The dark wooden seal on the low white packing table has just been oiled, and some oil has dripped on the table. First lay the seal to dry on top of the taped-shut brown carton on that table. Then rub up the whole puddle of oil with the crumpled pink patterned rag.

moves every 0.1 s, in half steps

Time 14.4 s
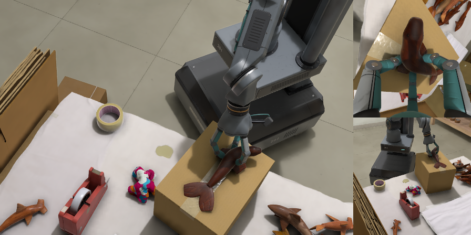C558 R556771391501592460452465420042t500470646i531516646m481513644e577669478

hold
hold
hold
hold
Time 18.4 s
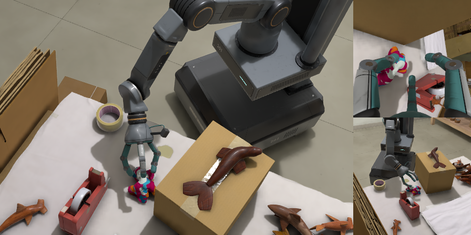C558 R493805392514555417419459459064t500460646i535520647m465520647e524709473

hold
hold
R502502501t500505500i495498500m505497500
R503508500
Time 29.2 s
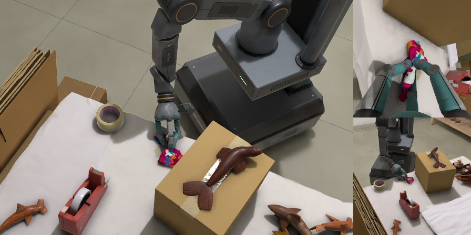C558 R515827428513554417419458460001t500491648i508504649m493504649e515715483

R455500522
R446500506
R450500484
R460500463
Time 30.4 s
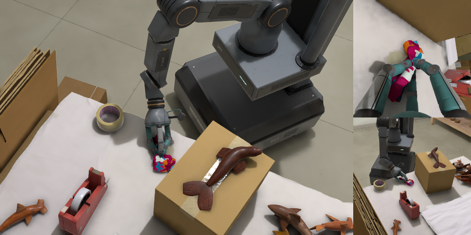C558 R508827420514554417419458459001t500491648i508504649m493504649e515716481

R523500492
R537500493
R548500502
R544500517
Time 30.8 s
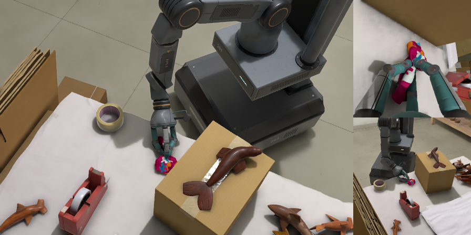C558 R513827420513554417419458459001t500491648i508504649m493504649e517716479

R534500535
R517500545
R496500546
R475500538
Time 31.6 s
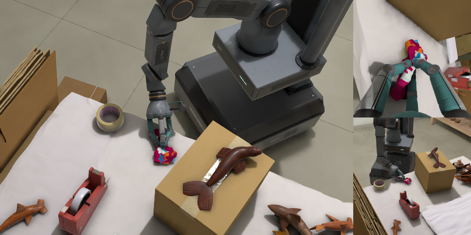C558 R508827428514554417419458459001t500491648i508504649m493504649e513715487

R478500459
R502500452
R524500460
R540500472
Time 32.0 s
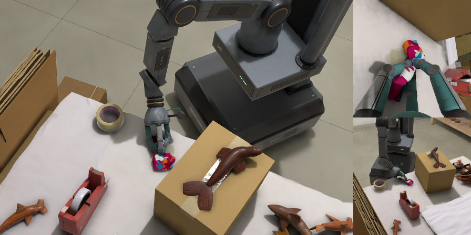C558 R508827421514554417419458459001t500491648i508504649m493504649e514716483

R547500487
R552500500
R552500523
R544500534
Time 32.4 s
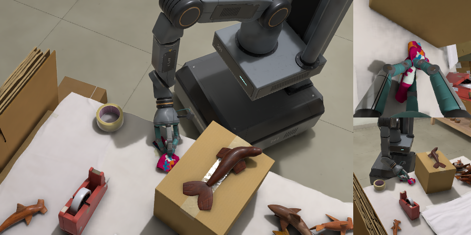C558 R516827422513554417419458460001t500491648i508504649m493504649e517715480

R504500518
R465500490
R440500464
R448500462
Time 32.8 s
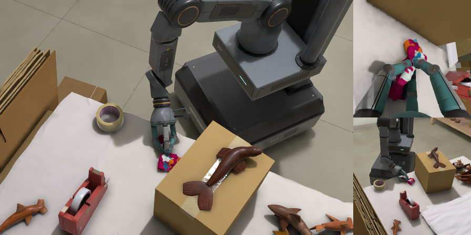C558 R511827421514554417419458459001t500491648i508504649m493504649e516715481

R487500488
R526500522
R552500548
R545500550
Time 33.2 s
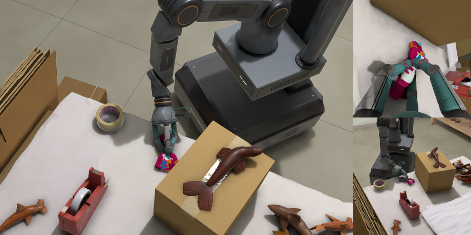C558 R515827424513554417419458460001t500491648i508504649m493504649e516715481

R506500522
R465500490
R440500464
R447500464
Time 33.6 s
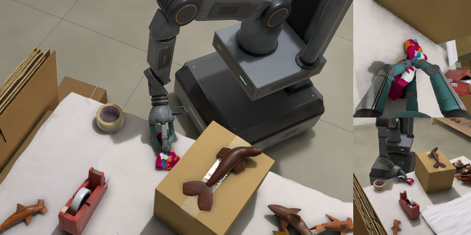C558 R509827423514554417419458459001t500491648i508504649m493504649e515716483

R488500489
R529500521
R552500548
R544500549
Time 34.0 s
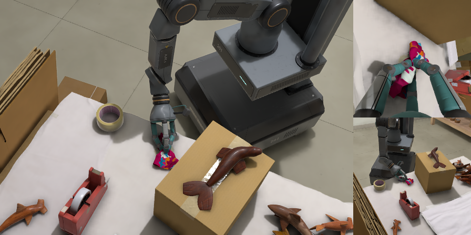C558 R513827426513554417419458459001t500491648i508504649m493504649e515715483

R506500522
R465500490
R440500464
R447500464
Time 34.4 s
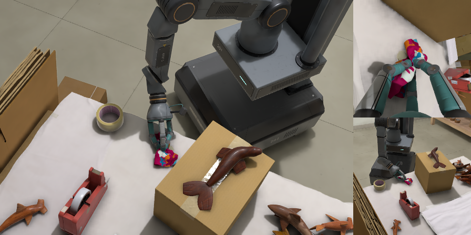C558 R508827425514554417419458459001t500491648i508504649m493504649e514716485

R487500488
R529500521
R553500546
R546500548
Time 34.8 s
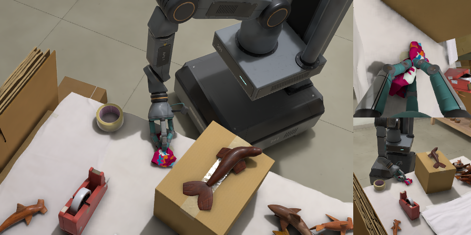C558 R512827428513554417419458459001t500491648i508504649m493504649e513715485

R506500522
R465500490
R439500465
R448500462
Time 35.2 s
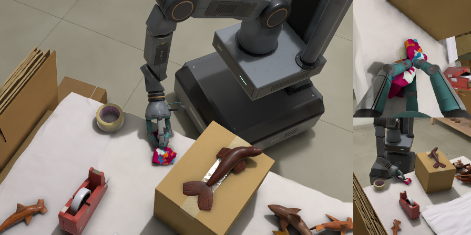C558 R506827427514554417419458459001t500491648i508504649m493504649e513716486

R488500486
R533500516
R559500538
R553500539
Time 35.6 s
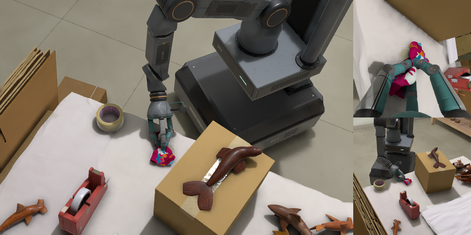C558 R511827429513554417419458460001t500491648i508504649m493504649e513715486

R515500511
R474500478
R451500452
R456500451
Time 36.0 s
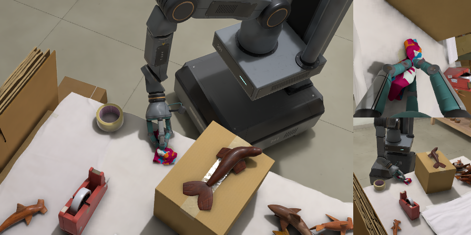C558 R507827426514554417419458459001t500491648i508504649m493504649e513716486

R496500478
R537500510
R563500533
R556500535
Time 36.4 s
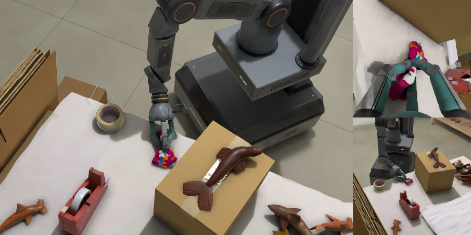C558 R512827427513554417419458460001t500491648i508504649m493504649e514715484

R515500511
R475500480
R451500452
R458500449
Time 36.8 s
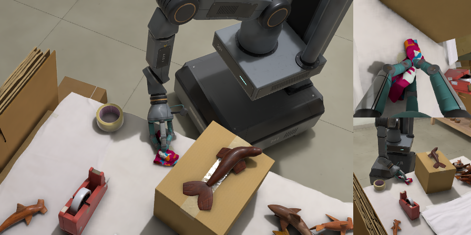C558 R509827424514554417419458459001t500491648i508504649m493504649e514716484

R498500476
R537500510
R563500536
R555500537
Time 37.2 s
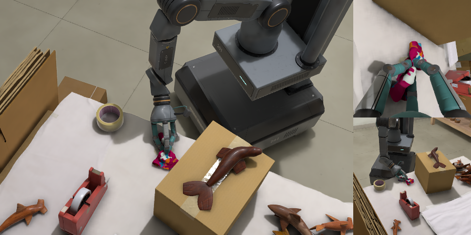C558 R514827425513554417419458460001t500491648i508504649m493504649e515715482

R515500511
R475500477
R451500452
R456500451
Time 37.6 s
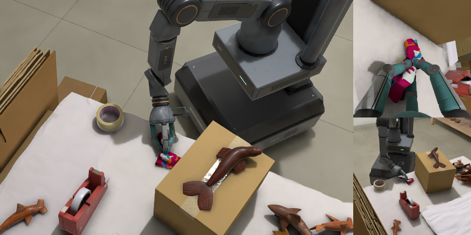C558 R510827422514554417419458459001t500491648i508504649m493504649e515715482

R496500478
R536500511
R561500539
R551500542
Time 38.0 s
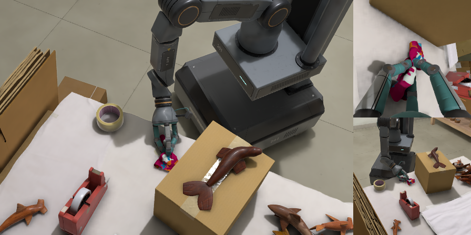C558 R515827424513554417419458459001t500491648i508504649m493504649e516715481

R509500519
R467500488
R441500465
R442500458
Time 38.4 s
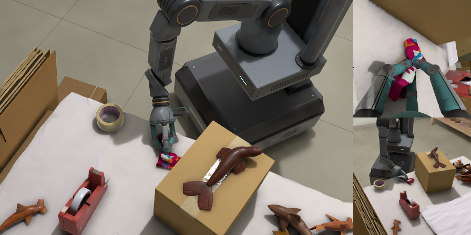C558 R510827422514554417419458459001t500491648i508504649m493504649e515715482

R461500469
R480500483
hold
hold
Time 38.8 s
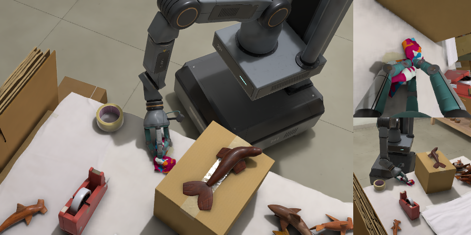C558 R507827419514554417419458459001t500491648i508504649m493504649e515717481

hold
R506500505
R528500520
R547500537
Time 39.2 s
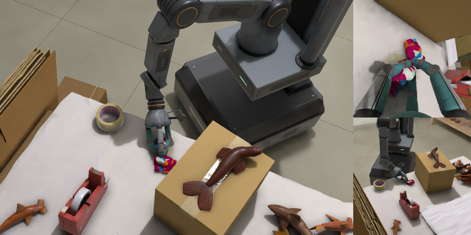C558 R509827421514554417419458459001t500492648i508504649m493504649e515716481

R558500552t500531478
R547500551
R505500524
R465500490
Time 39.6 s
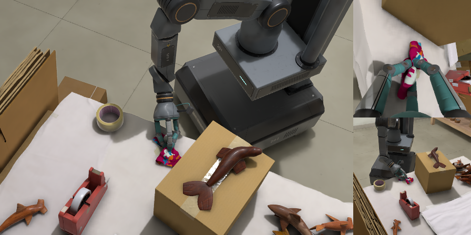C558 R514827427513554417419458460001t500491648i508504649m493504649e514715484

R441500465
R447500464
R487500491
R526500522
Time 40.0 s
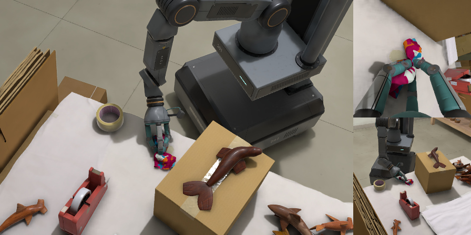C558 R508827423514554417419458459001t500491648i508504649m493504649e514716483

R552500548
R546500548
R506500522
R468500487
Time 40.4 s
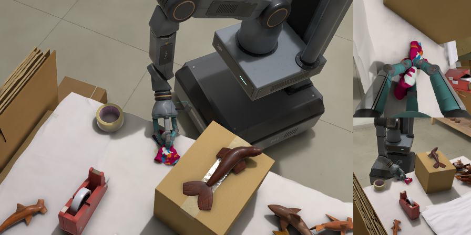C558 R513827429514554417419458460001t500491648i508504649m493504649e513715486

R445500460
R454500454
R496500478
R537500510
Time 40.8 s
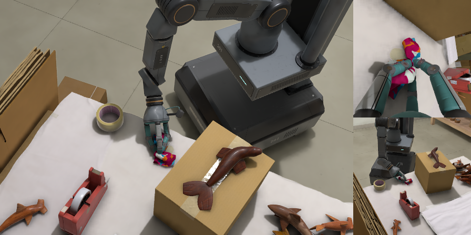C558 R507827423514554417419458459001t500491648i508504649m493504649e514716484

R561500535
R555500537
R515500511
R475500480
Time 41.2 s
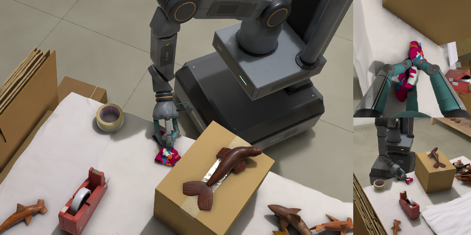C558 R514827428513554417419458460001t500491648i508504649m493504649e514715484

R447500457
R439500448
R437500447
R437500447
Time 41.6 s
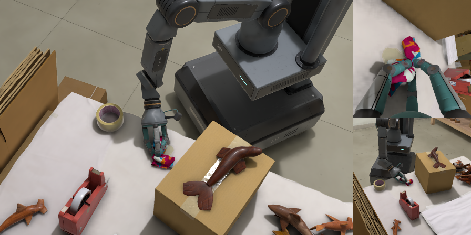C558 R503827419514554417419458459001t500491648i508504649m493504649e514717482

R437500444
R437500444
R437500444
R442500451
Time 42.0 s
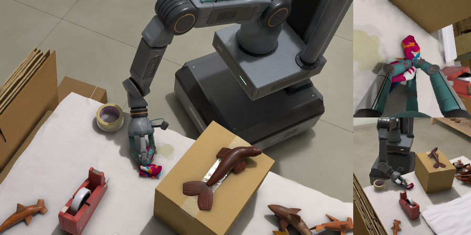C558 R492827410514554417419458459001t500491648i508504649m493504649e514722480

R462500467
hold
hold
hold
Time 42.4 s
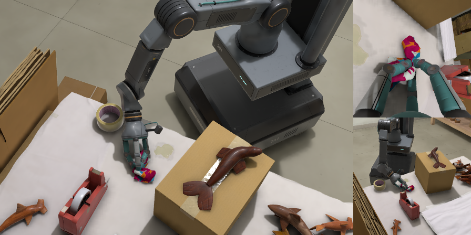C558 R489827407514554417419458459001t500491648i508504649m493504649e513724478

R500496500
Rt500525483i469482472m533481470
R501494498t500506493i488494488m512493488
R503492500t500488498i509506497m490506497
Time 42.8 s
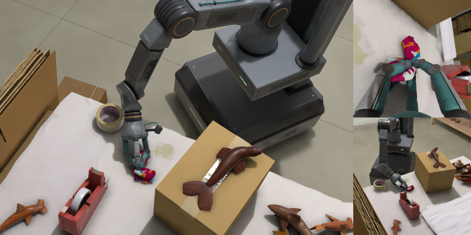C558 R489827407514554417419458459002t500491646i508504647m493504647e514724478

R503486500t500483500i515509499m484509499
R502478501t500481502i517511501m482511500
R500464500t500491501i510506501m489506501
R502452497t500498500i503502500m497502500
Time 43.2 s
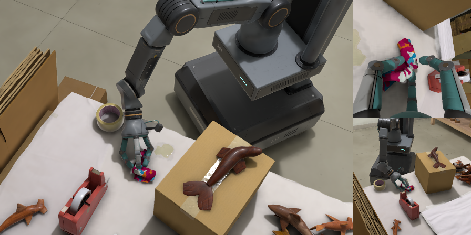C558 R489822407514554417419458459038t500473647i523513646m477513646e514721479

R511448488
R521454478t500501500
R528470468
R529482467
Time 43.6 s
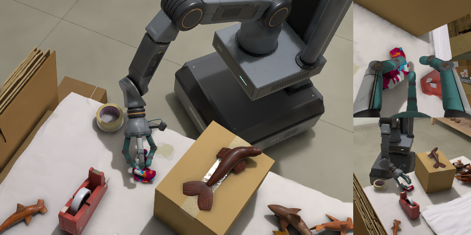C558 R492816403514554417419458459037t500474647i523513646m477513646e518715478

R528492468
R524494473
R516496482
hold
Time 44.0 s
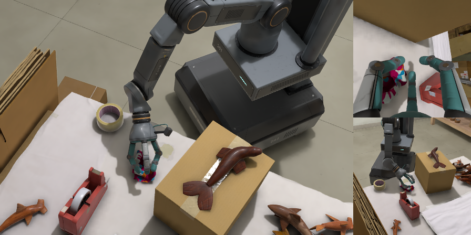C558 R496815398514554417419458459037t500474647i523513646m477513646e521714474

hold
hold
R500506503t500506500i496498500m504498500
R499514504
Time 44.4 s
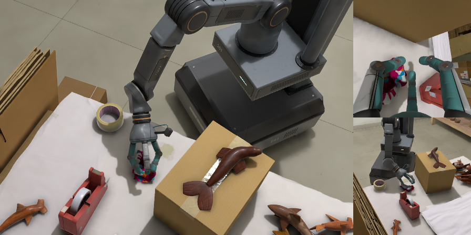C558 R496816398514554417419458459032t500477647i521512646m479512647e521714474

R500526507t500506500i496498500m504498500
R498534506t500506500i496498500m504498500
R499540504t500506500i496498500m504498500
R500540503t500506500i496497500m504498500
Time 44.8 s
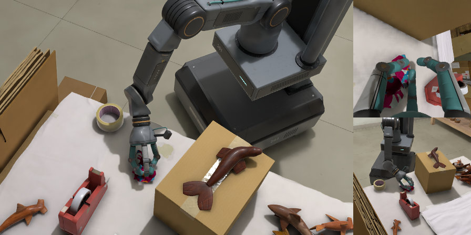C558 R496822399514554417419458459020t500484647i517510646m484510647e519718473

R500532503t500506500i496497500m504497500
R500524503t500506500i496497500m504497500
R499514504t500506500i496498500m504497500
Rt500506500i496498500m504497500
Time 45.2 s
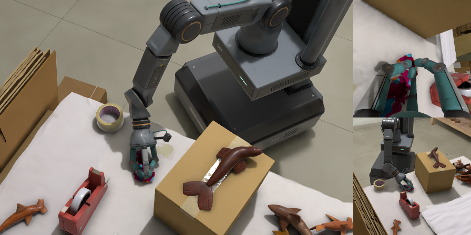C558 R496826399514554417419458459007t500492647i512507647m489507646e518723473

R500502503502500501500t500506499i496498500m504497500
Rt500506499i496497500m503497500
Rt500506500i496497500m504496500
Ri495497500m504495500
